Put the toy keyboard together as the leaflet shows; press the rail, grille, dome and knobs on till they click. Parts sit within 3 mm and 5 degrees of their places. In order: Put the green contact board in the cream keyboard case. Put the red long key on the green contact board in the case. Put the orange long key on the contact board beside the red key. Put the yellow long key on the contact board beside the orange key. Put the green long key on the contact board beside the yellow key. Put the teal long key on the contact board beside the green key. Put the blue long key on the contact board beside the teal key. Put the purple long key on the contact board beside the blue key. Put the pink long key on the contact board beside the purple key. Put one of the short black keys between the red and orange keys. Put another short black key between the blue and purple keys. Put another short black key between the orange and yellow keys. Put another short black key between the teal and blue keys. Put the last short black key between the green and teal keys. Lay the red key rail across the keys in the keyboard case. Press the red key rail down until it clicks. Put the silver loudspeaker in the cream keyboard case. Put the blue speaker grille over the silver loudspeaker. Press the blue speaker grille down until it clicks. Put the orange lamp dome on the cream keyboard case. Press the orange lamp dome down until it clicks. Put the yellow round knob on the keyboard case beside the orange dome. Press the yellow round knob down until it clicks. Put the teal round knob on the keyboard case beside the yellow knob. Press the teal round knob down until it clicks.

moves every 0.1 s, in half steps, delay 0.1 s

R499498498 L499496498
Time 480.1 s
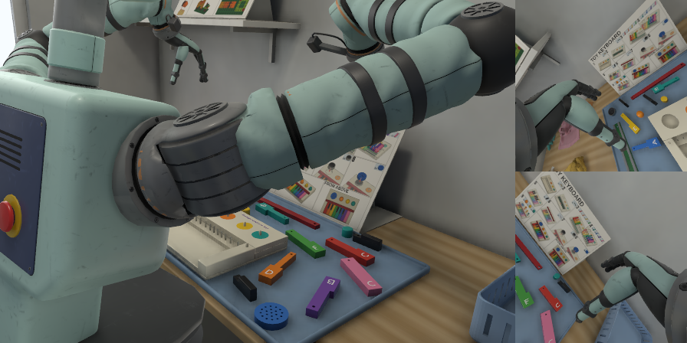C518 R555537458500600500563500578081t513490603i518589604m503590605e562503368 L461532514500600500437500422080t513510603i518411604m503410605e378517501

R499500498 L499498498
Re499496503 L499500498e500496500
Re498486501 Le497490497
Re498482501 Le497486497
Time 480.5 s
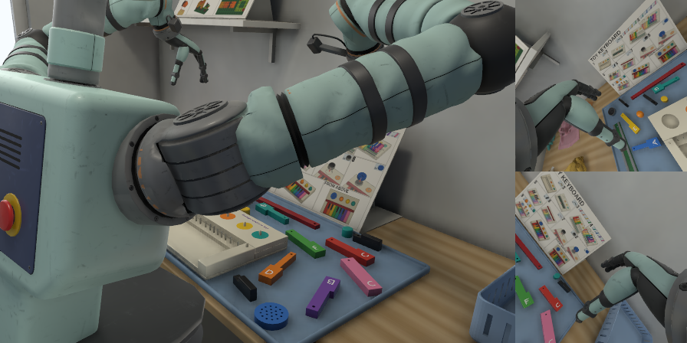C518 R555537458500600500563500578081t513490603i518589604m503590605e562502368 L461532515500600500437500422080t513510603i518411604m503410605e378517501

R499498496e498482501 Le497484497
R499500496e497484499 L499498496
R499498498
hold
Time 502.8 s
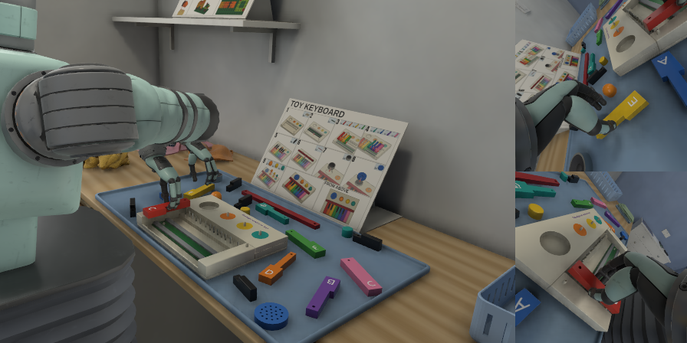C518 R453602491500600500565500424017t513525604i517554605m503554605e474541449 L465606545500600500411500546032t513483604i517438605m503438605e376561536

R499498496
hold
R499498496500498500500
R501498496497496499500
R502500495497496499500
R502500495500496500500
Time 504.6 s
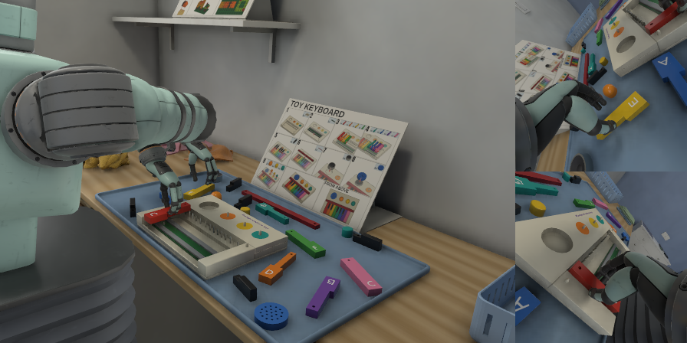C518 R454605491501600498566498425017t512525604i518554605m503555605e473541449 L465606544500600500411500546032t513483604i517438605m503438605e376562536

Rt501497501i500501500m500501500
Rt501496501i500502500m500502500
hold
Rt501495500m500502499
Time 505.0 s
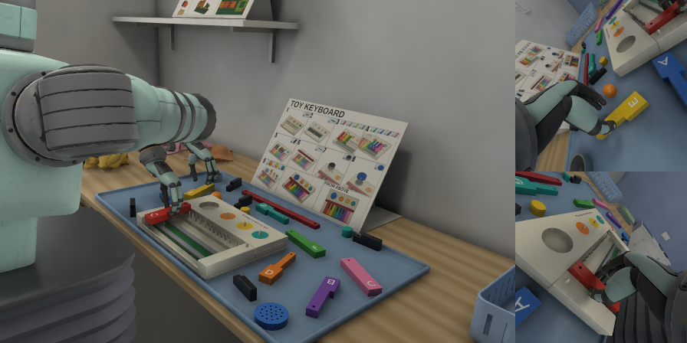C518 R454605491501600498566498425020t512524604i518557605m503557606e472541449 L465606544500600500411500546032t513483604i517438605m503438605e376562536

Rt501494500m500501499
hold
Rt501494501
R499492496
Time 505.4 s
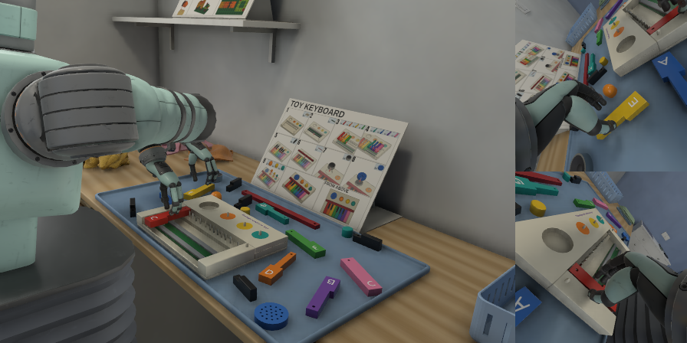C518 R454605491501600498566498425024t513522603i518558605m503559605e472541449 L465606544500600500411500546032t513483604i517438605m503438605e376562536

R501482496t500495501m500499500
R508470491503508503500t500499501m500500501e517466501
R516462484508520506500t500502501m500499501
R533466472516540509500t500504499i500497499m501500500
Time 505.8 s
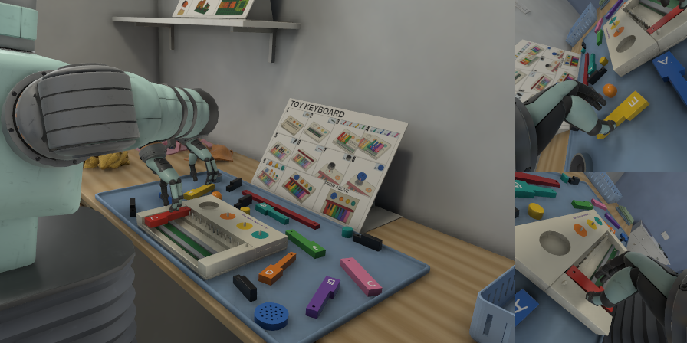C518 R454602490501600499564499423028t513517604i518558605m503559605e475537449 L465606545500600500411500546032t513483604i517438605m503438605e376561536

R550478460523560513500t500503500i499500500
R557486455525568512500i500501500
R556490453524570509500
R555490452525572504500i500501500
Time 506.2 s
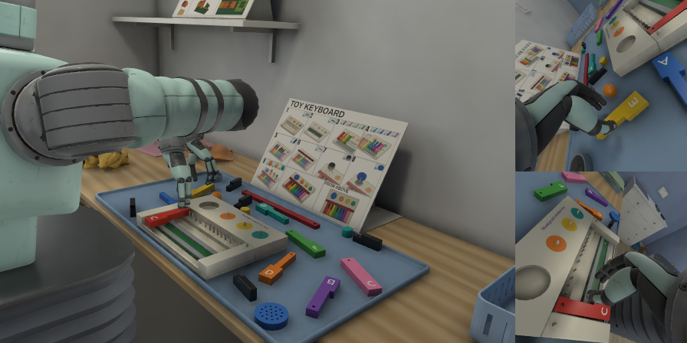C518 R463597484496599516530517406024t513521604i517557605m504558605e495533440 L465606544500600500411500546032t513483604i517438605m503438605e376561536

R553490452523574500500
R554492454518576498500
R554494454516576497500
R555496456511574496500
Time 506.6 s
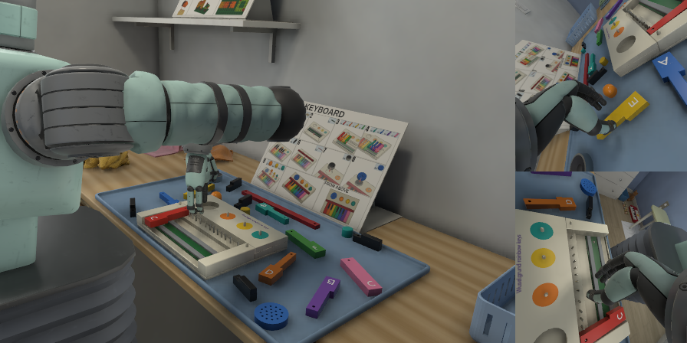C518 R476595474510594533476534409025t513521605i517558605m504558605e513533423 L465606544500600500411500546032t513483604i517438605m503438605e376561536

R555496458506574498500
R555498458500576500500
R557498457497576503500
R558500459494574508500
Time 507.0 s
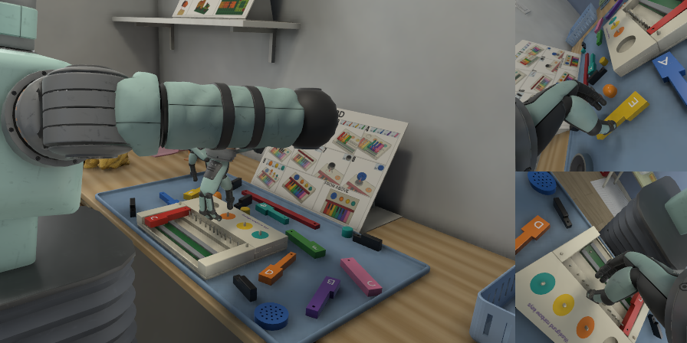C518 R489595465529592526431540439025t513521605i517558605m504558605e522531407 L465606544500600500411500546032t513483604i517438605m503438605e376561536

R559502461494574513500
R559502461494572519500
R558504459496570525500
R560506459501570527500
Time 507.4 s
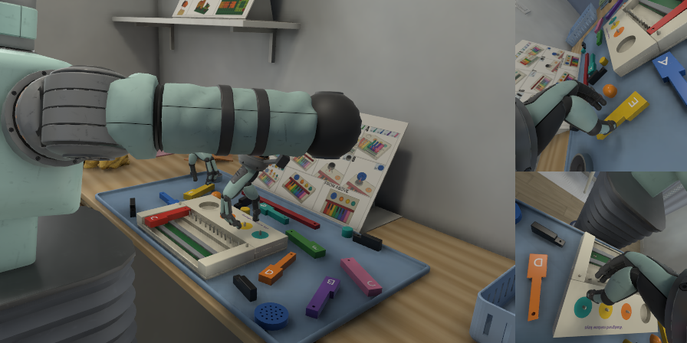C518 R501596456529596505406529485025t513521605i517558605m504559605e527530392 L465606544500600500411500546032t513483604i517438605m503438605e376561536

R560508459503570528500
R558516459507568527500
R552524461510562524500
R531534475508538516500
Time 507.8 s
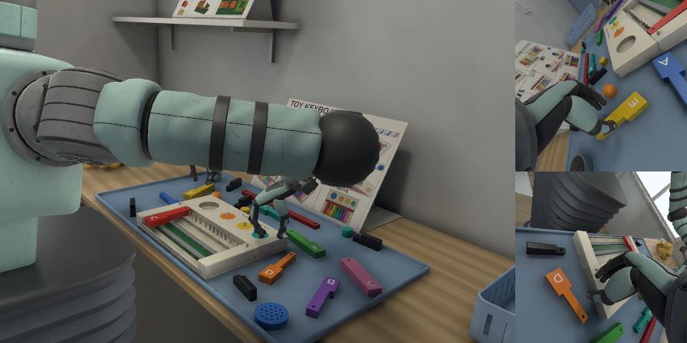C518 R514599447508600497407508537025t513521605i517558605m504559605e528534372 L465606544500600500411500546032t513483604i517438605m503438605e376561536

R513536489504516505500
R501522497
R498506501500500500500
hold
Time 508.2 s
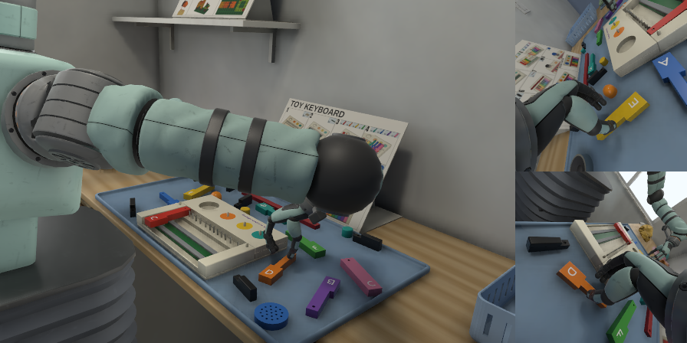C518 R519606443500600500416500554025t513521605i517558605m504559605e527538366 L465606544500600500411500546032t513483604i517438605m503438605e376561536

hold
hold
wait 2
R496496501
hold
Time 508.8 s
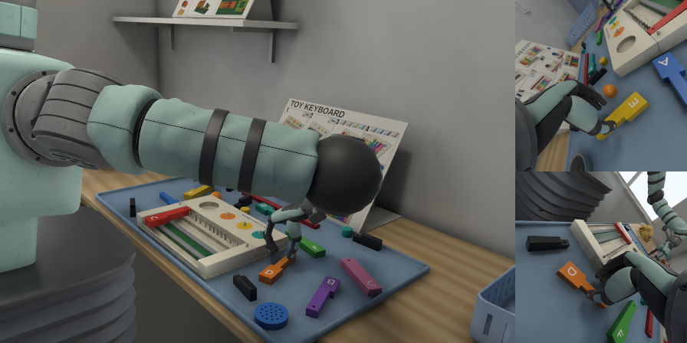C518 R518606443500600500415500553025t513521605i517558605m504559605e527538366 L465606544500600500411500546032t513483604i517438605m503438605e376561536

hold
hold
R499512498
R499524496
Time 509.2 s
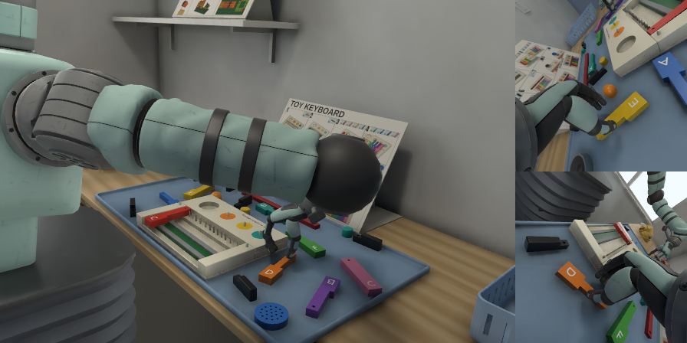C518 R518606444500600500415500553025t513521605i517558605m504559605e527538366 L465606544500600500411500546032t513483604i517438605m503438605e376561536

R499526496
R499522498
R499512498
hold
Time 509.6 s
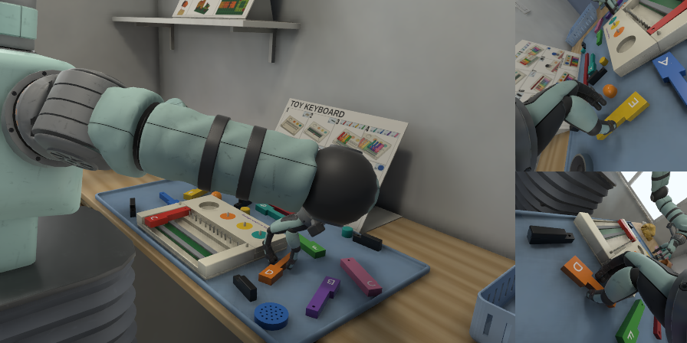C518 R518612443500600500415500553025t513521605i517558605m504559605e526542367 L465606544500600500411500546032t513483604i517438605m503438605e376561536

hold
Rt499503500i500498500m499498500
Rt499506500i500496500m499496500
Ri500496500
Rt500505500i500496500m500496500
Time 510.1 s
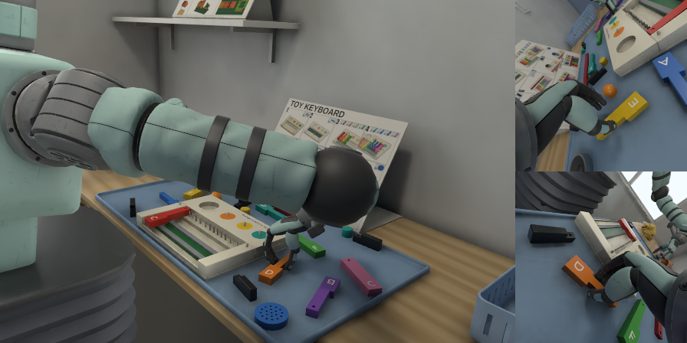C518 R518612443500600500415500553019t512524605i517556605m503556605e526542367 L465606544500600500411500546032t513483604i517438605m503438605e376561536

Rt500505500i500496500m500496500
Rt500505500i500496500m500496500
Rt500505500i500495500m500496500
Rt500502499i500499500m501500500
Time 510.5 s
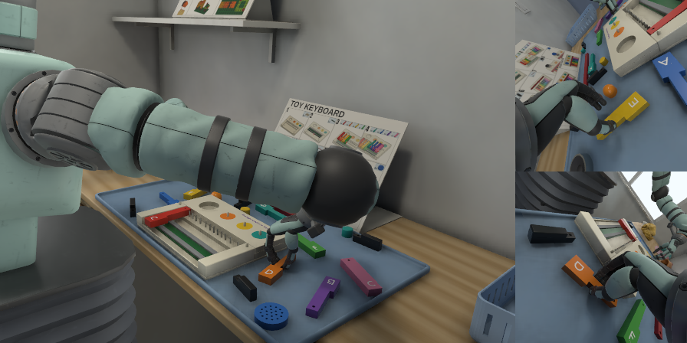C518 R518612443500600500415500553012t513528605i517552605m503552605e526542367 L465606544500600500411500546032t513483604i517438605m503438605e376561536

Rt501508497i500496498m501499499
Rt501514495i500492497m500497499
R497494499502500499500t502517493i500490496m500495498
R497476499t502516494e503486503
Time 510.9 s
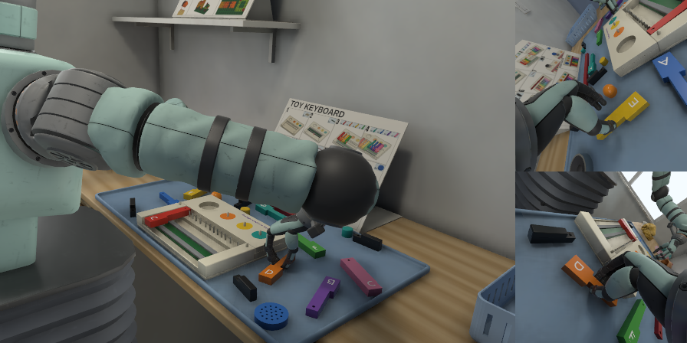C518 R518612443500600500415500553010t513530604i518552605m503553605e526542367 L465606544500600500411500546032t513483604i517438605m503438605e376561536

R496456501i499490496m500494497e504472501
R487436506500502500500
R472426516500504500500
R446450533500508500500
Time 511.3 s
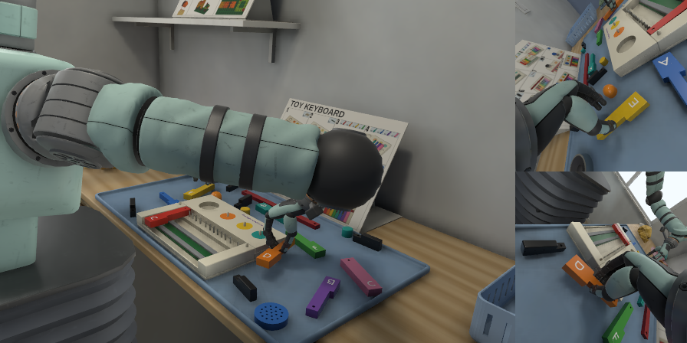C518 R516602445500600500416500554009t513530604i517552605m503552605e527537366 L465606544500600500411500546032t513483604i517438605m503438605e376561536

R422482550500512500500
R414496557500512500500
R411496556501512502500e504500560
R411496556501512502500
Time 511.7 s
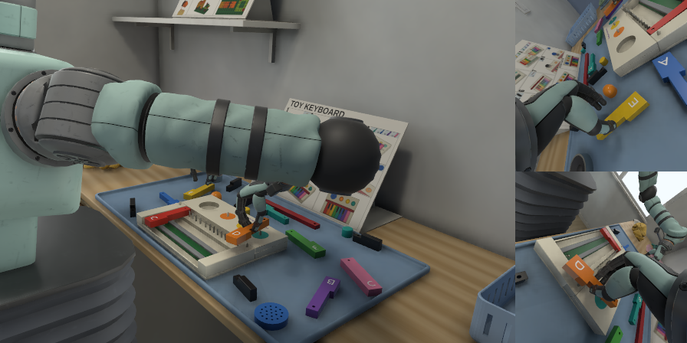C518 R500598456501600500421501561009t513530604i517552605m503552605e528535372 L465606544500600500411500546032t513483604i517438605m503438605e376561535

R413496555500512500500
R412496553500512500500
R411498554503512501500
R411498556503512501500
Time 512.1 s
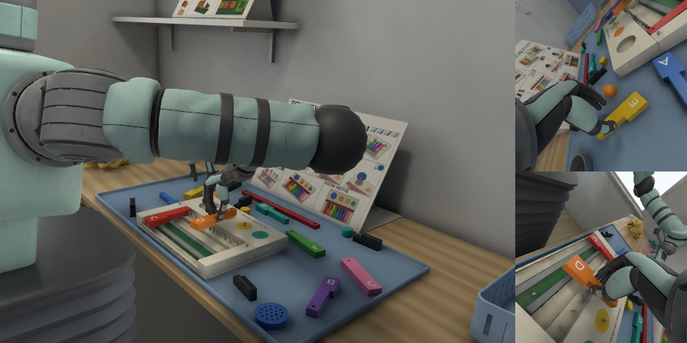C518 R481598468500600499427501568009t513530604i517552605m503552605e527534388 L465606544500600500411500546032t513483604i517438605m503438605e376562536

R415498554500512500500
R418500551500512500500
R427504546502512499500
R451516529
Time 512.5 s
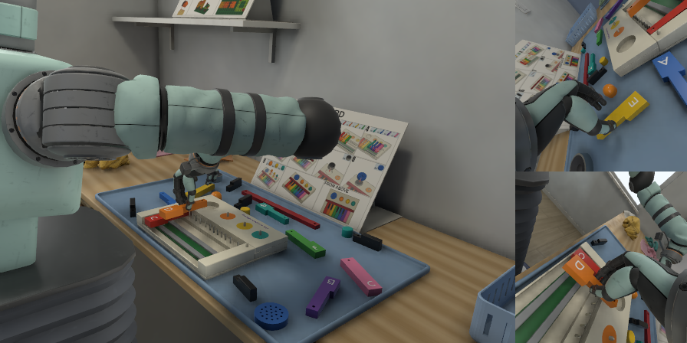C518 R463598481500600499433501574009t513530604i517552605m503552605e522534406 L465606545500600500411500546032t513483604i517438605m503438605e376561536

R477524512503504501500
R494516502
hold
hold
